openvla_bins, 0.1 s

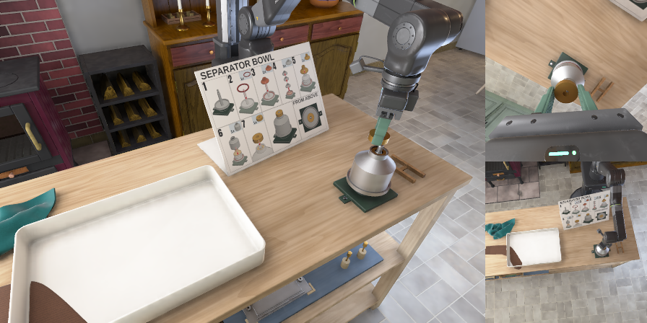R 318 -65 676, 0 76 65, 43 -58 69, 45. Base. Camera 574, 0 -77 -64

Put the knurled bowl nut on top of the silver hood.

131 130 129 128 125 125 81 128 128 128
